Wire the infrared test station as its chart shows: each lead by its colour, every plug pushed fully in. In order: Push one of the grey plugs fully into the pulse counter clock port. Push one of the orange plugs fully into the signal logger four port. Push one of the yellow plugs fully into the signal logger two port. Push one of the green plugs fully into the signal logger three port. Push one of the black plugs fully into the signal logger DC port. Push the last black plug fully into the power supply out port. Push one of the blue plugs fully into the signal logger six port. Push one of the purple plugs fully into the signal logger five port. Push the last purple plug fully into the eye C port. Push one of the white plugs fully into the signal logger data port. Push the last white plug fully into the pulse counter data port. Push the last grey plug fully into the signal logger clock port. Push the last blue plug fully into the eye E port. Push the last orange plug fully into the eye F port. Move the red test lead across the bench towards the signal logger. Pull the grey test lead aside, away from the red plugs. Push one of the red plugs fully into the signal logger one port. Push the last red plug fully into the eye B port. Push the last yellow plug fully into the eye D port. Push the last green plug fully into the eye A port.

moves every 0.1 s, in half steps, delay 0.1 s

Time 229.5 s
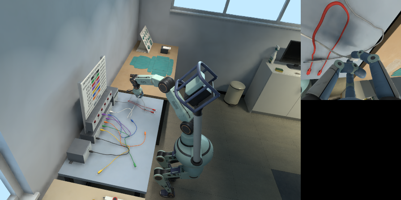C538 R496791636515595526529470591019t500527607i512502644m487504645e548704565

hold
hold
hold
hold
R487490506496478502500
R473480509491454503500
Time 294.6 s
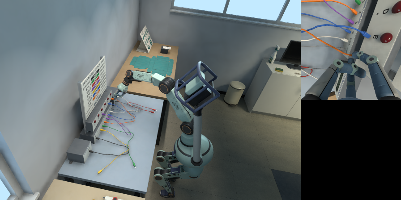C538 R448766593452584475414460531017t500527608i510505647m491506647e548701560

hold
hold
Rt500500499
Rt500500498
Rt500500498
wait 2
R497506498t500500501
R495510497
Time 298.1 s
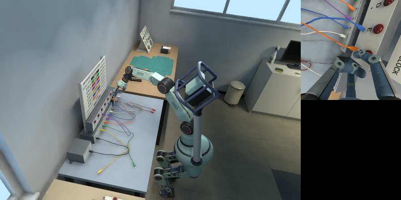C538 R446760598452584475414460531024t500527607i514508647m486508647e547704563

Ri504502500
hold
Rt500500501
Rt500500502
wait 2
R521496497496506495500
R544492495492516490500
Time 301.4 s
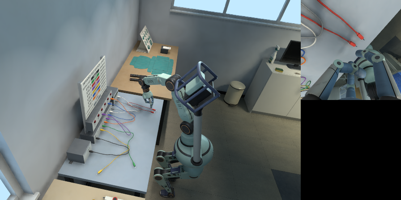C538 R526788603533593483591464479032t500527608i520511647m480511647e560693557

R513526501504512493500
R504516500
R502508501
R500502500
hold
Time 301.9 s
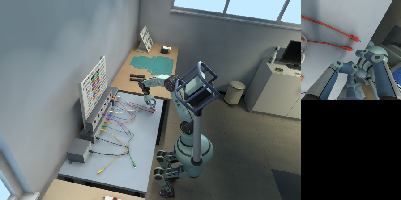C538 R529794604537591483584459465032t500527607i520511647m480511647e558695559

hold
R497524498502498501500
R494546498
R494548498500498500500
R498536499
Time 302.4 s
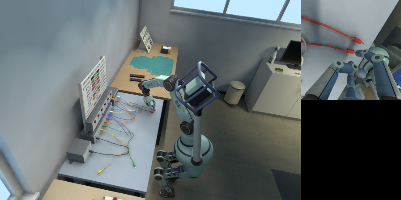C538 R529799603537591484585460465032t500527607i520511647m480511647e556696560

R500526500
R502518501
R500510500
R500506500
Rm500500499
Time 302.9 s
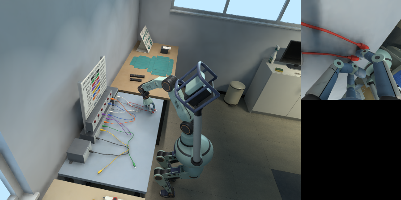C538 R528806603537591484585459466033t500527607i520511647m480511647e554698562

hold
Rm501500499
Ri501499500
Ri502499500
R499500497500496500500i502498500
R500496496500494500500i502498501m500500501
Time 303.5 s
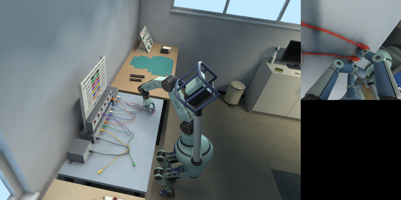C538 R528806603538591484585459466032t500527608i520512646m481512646e554698562

Ri502498501
R500498500i500500501
Ri499501500
Ri498501500
Ri492497500m507495500
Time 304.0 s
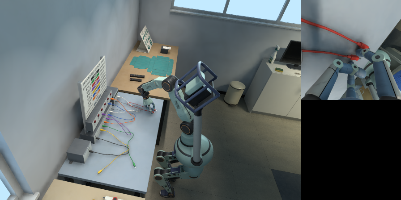C538 R528805603538591485586459468033t500527608i521511647m481512647e554698562

Ri488494496m511493496
Ri488494495m511493495
Ri488493494m512493494
Ri488494494m512494494
Ri487496494m513496494
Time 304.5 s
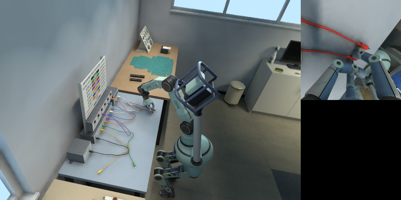C538 R528805603538591485586459468019t500527607i512505644m488504644e554698562

hold
Ri487499494m512499494
Rt500500498
Rt500500499
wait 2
R500472504
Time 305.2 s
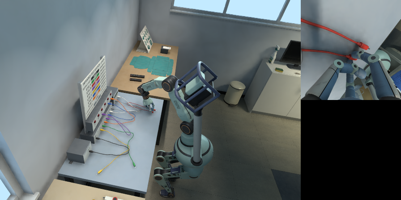C538 R528805603538591485586459468018t500527606i512503644m489503644e554698562

R497442508
R499424509498498503500
R501424510498494506500
R500452507
hold
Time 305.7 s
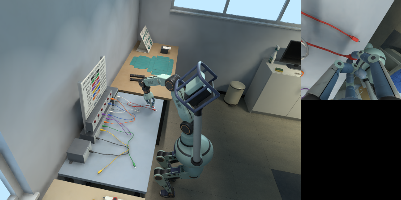C538 R528789605535593486588462470018t500527606i512503644m489503644e559693558

R500498500
R500500500
hold
hold
hold
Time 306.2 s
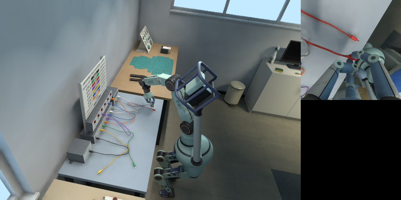C538 R528788605536592486588462470018t500527607i512503644m489503644e560693558

hold
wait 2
R499482502501496503500
R498462503500490507500
R498450503499486509500
R495448504499484509500
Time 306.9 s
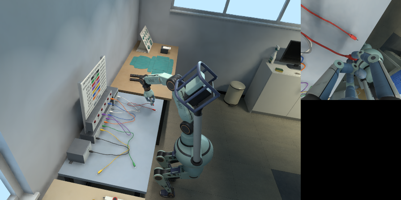C538 R528783605533594488590465475018t500527606i512503644m489503644e561691556

R491446506501480510500
R490444505502478511500
R491442503504474512500
R488436504504472512500
R487420506506466513500
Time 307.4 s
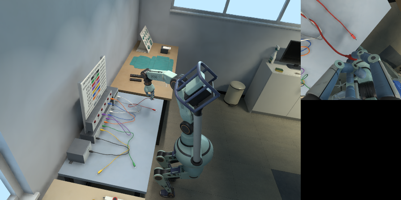C538 R525767607525597496597475494018t500527607i512503644m489503644e568687550

R487408506507462514500
R484400506509462515500
R481396507512462515500
R478392508516462512500
R480394506518462509500
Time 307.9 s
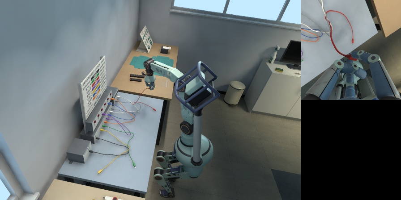C538 R520741609510599512595487527018t500527606i512503644m489503644e575683542

R478396505519458507500
R477398502521456504500
R477398502525452502500
R480398501526452500500
R481398500528454497500
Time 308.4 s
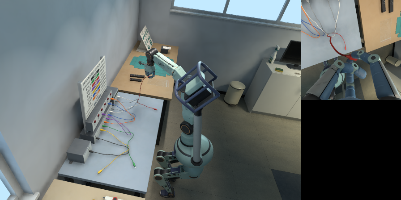C538 R514712611496594533577481561018t500527607i512503644m489503644e579681538

R482400498531456496500
R482404498532458494500
R483402496536458492500
R482402491540458490500
R483408482540458490500
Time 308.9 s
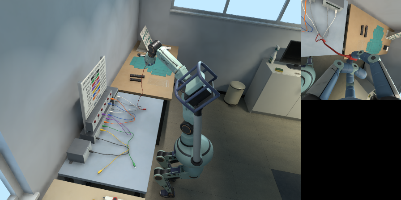C538 R509684610483581556545456577018t500527606i512503644m489503644e580681536

R484412473538452489500
R487420465536448485500
R488430456532448483500
R486440451531450484500
R487446449528454490500
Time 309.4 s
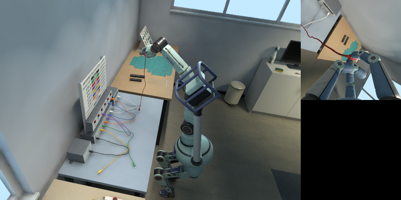C538 R504662602464563568502427568018t500527607i512503644m489503644e586680533

R489452450524460492500
R489456455522466492500
R490460460519470496500
R490468463516470494500
R493474462513472491500
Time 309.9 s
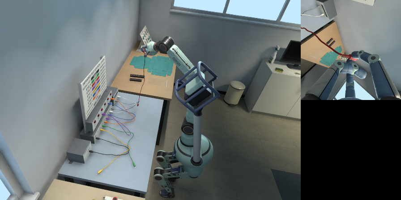C538 R501649589445552565476415547018t500527606i512503644m489503644e593678530

R493482460512474493500
R493490455509478494500
R494494453505482496500
R492498457501486498500
R496500473500492500500
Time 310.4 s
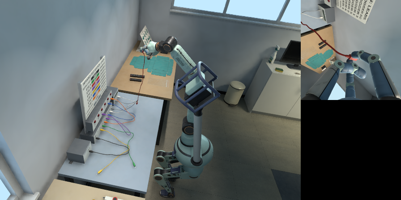C538 R499645577435550557462413533018t500527607i512503644m489503644e596678531

hold
hold
hold
hold
hold
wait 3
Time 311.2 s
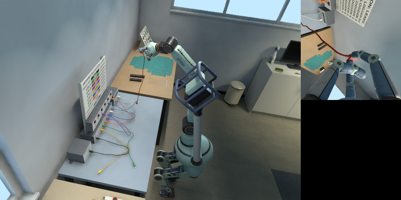C538 R498645575434550556462413532018t500527606i512503644m489503644e598678532

hold
hold
R504462498510496514500
R508422498522494528500
R513404499528494534500
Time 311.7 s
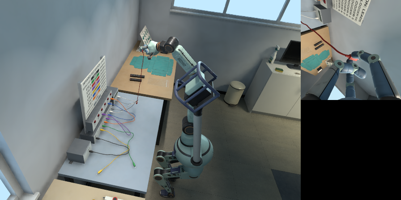C538 R498640575430542557467409527018t500527606i512503644m489503644e599678532

R510404499529494536500
R506416499524494532500
R507430500520494527500
R504460500513496518500
R503486499
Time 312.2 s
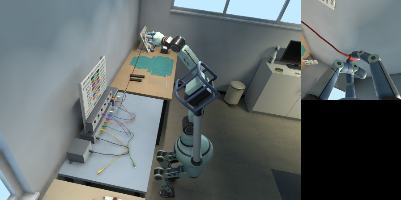C538 R501617575420509559493400505018t500527607i512503644m489502644e606678532

hold
R500498500
hold
hold
hold
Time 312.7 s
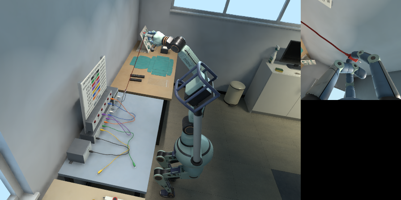C538 R501616575419507559494400504018t500527606i512503644m489502644e607678532

hold
hold
hold
hold
hold
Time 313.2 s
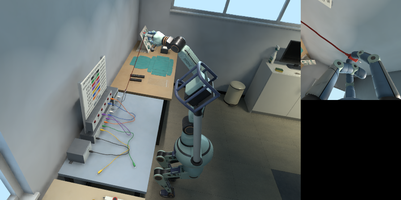C538 R501616575419507559494400504018t500527607i512503644m489502644e607678532

hold
hold
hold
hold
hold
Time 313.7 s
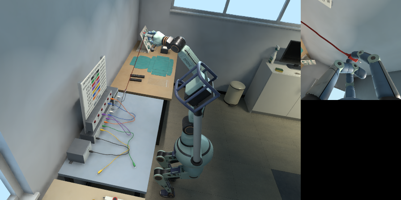C538 R501616575419507559494400504018t500527606i512503644m489502644e607678532

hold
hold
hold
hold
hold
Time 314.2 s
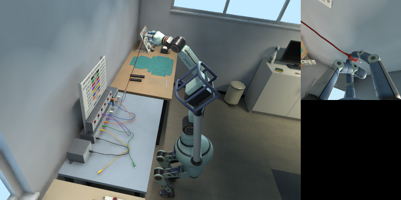C538 R501616575419507559494400504018t500527606i512503644m489502644e607678532

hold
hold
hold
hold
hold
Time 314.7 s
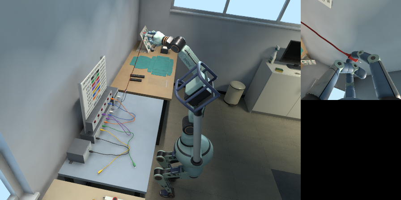C538 R501616575419507559494400504018t500527606i512503644m489502644e607678532

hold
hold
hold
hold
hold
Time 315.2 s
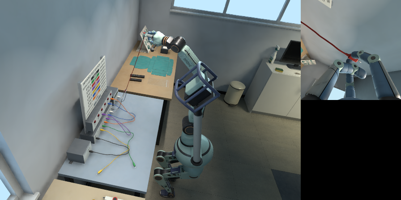C538 R501616575419507559494400504018t500527607i512503644m489502644e607678532

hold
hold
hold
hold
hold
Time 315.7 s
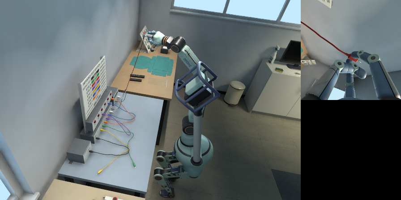C538 R501616575419507559494400504018t500527606i512503644m489502644e607678532

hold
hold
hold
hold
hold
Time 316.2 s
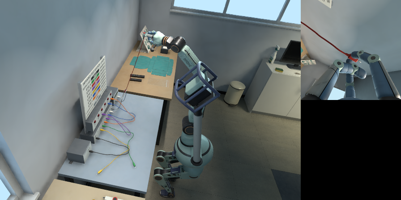C538 R501616575419507559494400504018t500527606i512503644m489502644e607678532

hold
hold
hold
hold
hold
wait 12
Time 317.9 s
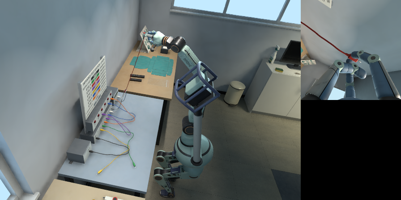C538 R501616575419507559494400504018t500527606i512503644m489502644e607678532

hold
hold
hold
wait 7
R505494496
R509490494
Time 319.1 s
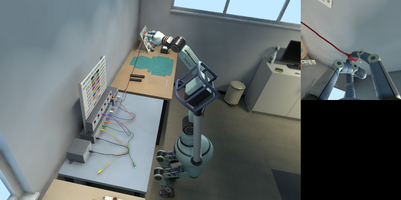C538 R501616575419507559494400504018t500527606i512503644m489502644e607678532

R510488492
R509488489
R509488489
R511488490
R512486489
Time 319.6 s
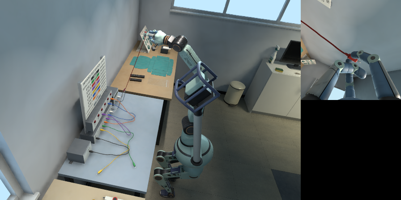C538 R503614573419507559494400504018t500527606i511502644m488500643e606678535

R511486490
hold
hold
R498502499
Rt500500501
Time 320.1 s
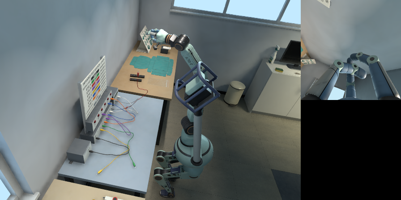C538 R505611571419507559495400504011t500527606i506503642m494502641e605678538

hold
Rt500500498
Rt500499497
hold
hold
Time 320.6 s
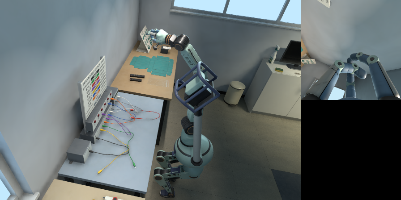C538 R505611571419507559494400504011t500527605i506503642m494502641e605678538

R500520500
R499548502
R499576502498498492500t500501501
R494602501495498482500
R492614502491496477500t500501502
